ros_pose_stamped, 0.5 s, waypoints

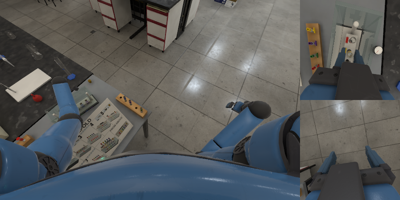R 357 -529 225, 37 -30 -88, -63 -78 0, 94. L 501 553 103, -26 30 -92, 76 65 0, 29. Base. Camera 96 -4 885, 48 -3 -88, -6 -100 0
right_pose: {position: {x: 0.3573, y: -0.5288, z: 0.2250}, orientation: {x: 0.914, y: -0.323, z: 0.230, w: 0.083}}
right_gripper: {position: 0.0940}
left_pose: {position: {x: 0.5013, y: 0.5534, z: 0.1027}, orientation: {x: -0.410, y: -0.889, z: -0.082, w: 0.184}}
left_gripper: {position: 0.0293}
base: {forward: 0.0000, left: 0.0000, turn_left: 0.000}

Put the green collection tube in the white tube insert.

right_pose: {position: {x: 0.3571, y: -0.5290, z: 0.2251}, orientation: {x: 0.914, y: -0.323, z: 0.230, w: 0.083}}
left_pose: {position: {x: 0.5074, y: 0.5387, z: 0.1871}, orientation: {x: -0.449, y: -0.871, z: -0.091, w: 0.178}}
base: {forward: 0.0000, left: 0.0002, turn_left: 0.000}
